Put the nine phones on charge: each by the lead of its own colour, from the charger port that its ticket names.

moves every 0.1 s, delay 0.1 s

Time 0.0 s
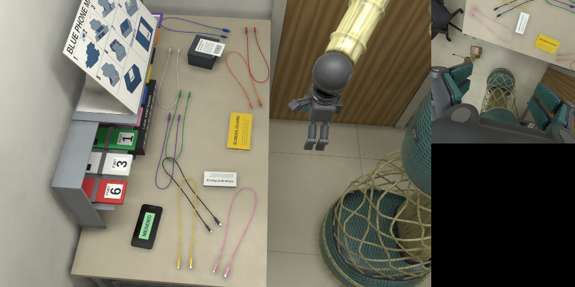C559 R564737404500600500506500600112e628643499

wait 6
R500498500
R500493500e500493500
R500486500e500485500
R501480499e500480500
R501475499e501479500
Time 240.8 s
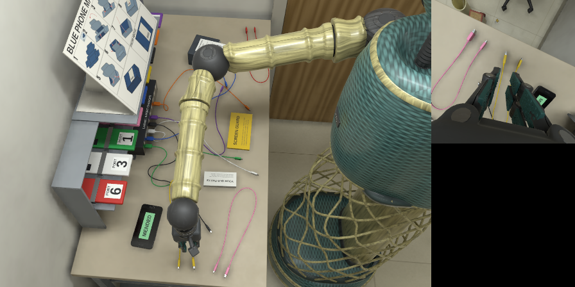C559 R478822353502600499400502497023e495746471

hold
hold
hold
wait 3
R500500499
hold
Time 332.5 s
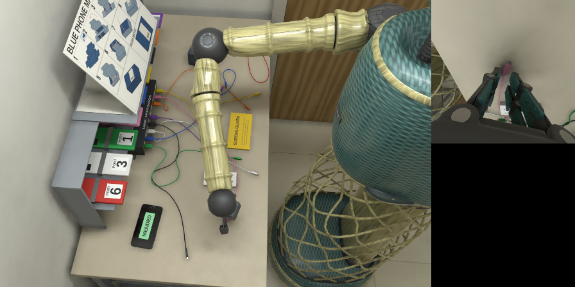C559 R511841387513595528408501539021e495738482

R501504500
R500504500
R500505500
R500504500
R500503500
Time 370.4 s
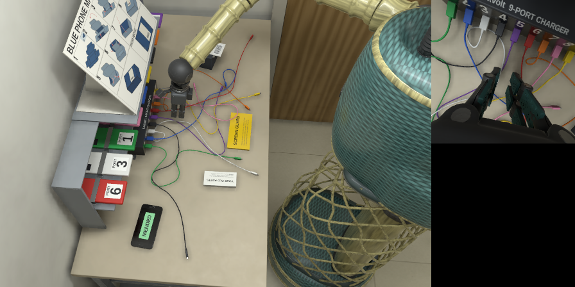C559 R461833485489599500501500600023e552728561

B500500534
B500500516
R501499503
hold
hold
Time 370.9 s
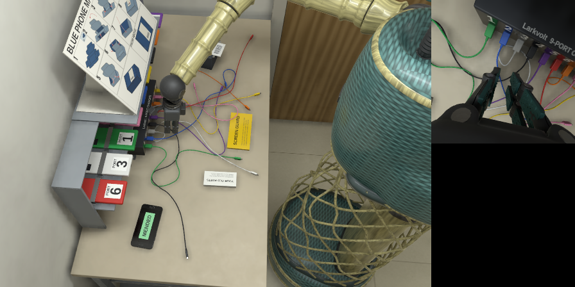C559 R457833471489599500493500600023e539728552

R500500499
hold
hold
R501493501500501500540
R502486503500502500540
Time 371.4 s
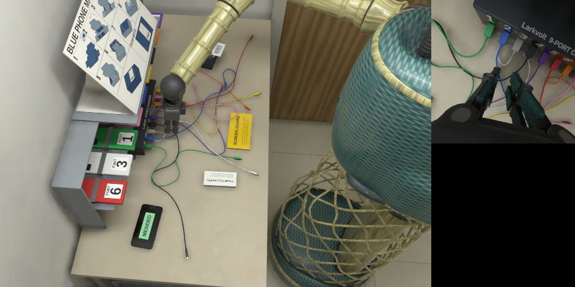C559 R457832471489599499494500600023e539728552

R507478508500505500540
R512475514500509500525e512485518
R518478524500514500500
R524484533500517500500e522486528
R529491540500520499500e528488533
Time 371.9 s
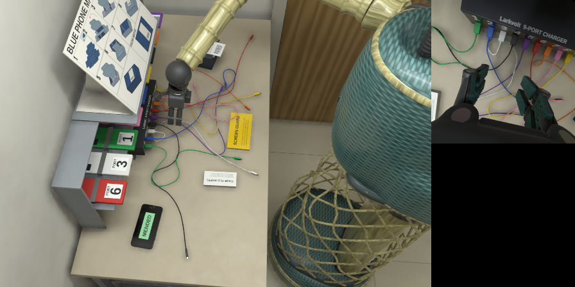C559 R463821480488599502511500599066e544720559

R532497544500522499500e531493534
R532500545500522499500e534496535
R532501546500522499500e535496533
R531500546500522500500e536495531
R532501546500522500500e538497530
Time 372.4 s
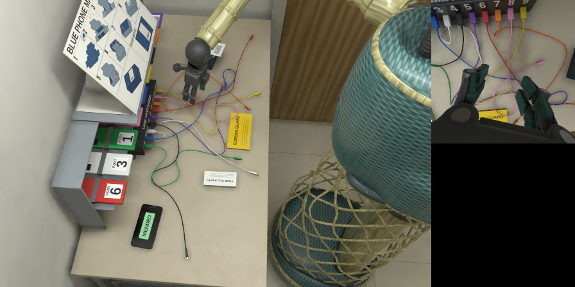C559 R480820504490599505550500587066e562716578

R530499546500523499500e538497528
R530500546500523499500e540498527
R530501547500522499500e541498525
R530501547500522499500e543499524
R529499547500522500500e542499521
